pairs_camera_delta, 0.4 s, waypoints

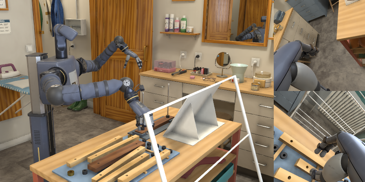R 32 177 1359, -4 97 22, 78 17 -60, 34, tips 15 22 124, 24 71 125, 7 71 125, -10 40 66, -21 39 59. L -33 -179 2223, 0 97 26, -99 -4 14, 96, tips 15 12 123, 21 -106 124, 4 -106 125, -13 -107 122, -28 -104 102. Base. Camera 687, 0 -97 -26

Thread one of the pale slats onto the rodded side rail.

R: position x=+9 y=+97 z=-67 rotation rx=-4.9 ry=+0.2 rz=+3.5 grip=+1 thumb thumb_x=+0 thumb_y=+0 thumb_z=+0 index index_x=+0 index_y=-1 index_z=+0 middle middle_x=+0 middle_y=-1 middle_z=+0 ring ring_x=+0 ring_y=-1 ring_z=+0 little little_x=-1 little_y=+0 little_z=+0 | L: position x=+0 y=+0 z=+0 | base forward=+0 left=+0 turn_left=+0.0
